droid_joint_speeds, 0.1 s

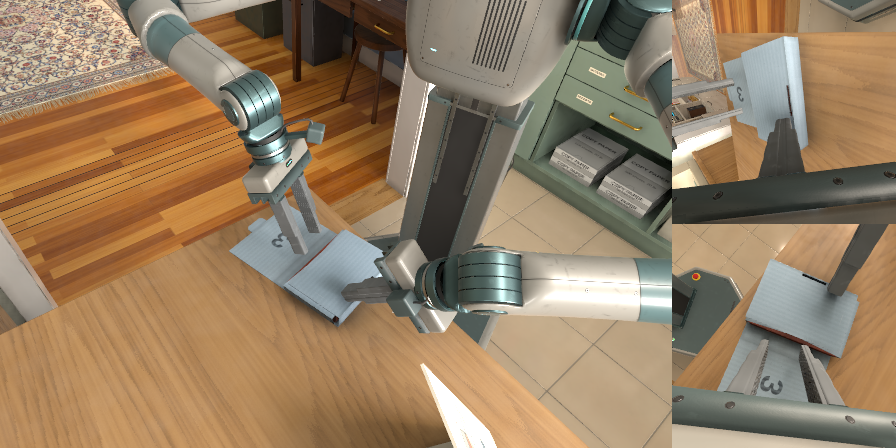R joints 78 45 -90 119 -95 66 -25, 507 -104 49, -2 37 -93, 99 13 3, 47. L joints 68 40 -84 104 -79 49 -133, 562 21 42, -6 -71 -70, 6 70 -71, 0. Torso joints 748. Base. Camera 977 206 669, -61 -33 -72, -52 85 5

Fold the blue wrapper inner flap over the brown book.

[0.10, 0.05, -0.05, -0.07, 0.15, 0.24, -0.85, 0.64, 0.00, 0.00, 0.00, -0.02, 0.01, 0.01, -0.01, 1.00, -0.001, 0.000, 0.000, 0.00]
